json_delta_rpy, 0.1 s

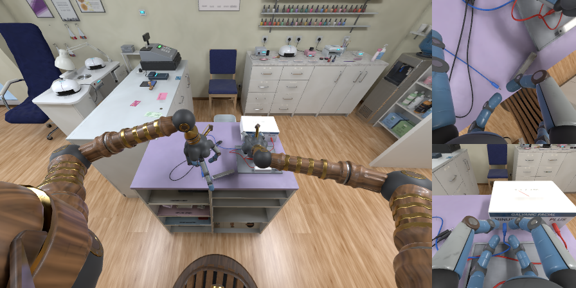R 786 -72 65, 87 13 -47, -22 -75 -63, 35, tips 0 -28 179, 27 0 179, 0 27 179, -27 0 179. L 550 138 94, 9 -23 -97, 37 -90 25, 20, tips 0 20 162, 146 0 158, 0 -20 163, -144 0 159. Base. Camera 116 15 701, 68 12 -72, 17 -98 0

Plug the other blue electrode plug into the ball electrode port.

{"right": {"position": {"x": -7.5, "y": -1.3, "z": 12.1}}, "left": {"position": {"x": -6.1, "y": 5.5, "z": -8.4}, "rotation": {"roll": 3.5, "pitch": 1.4, "yaw": 0.8}}}
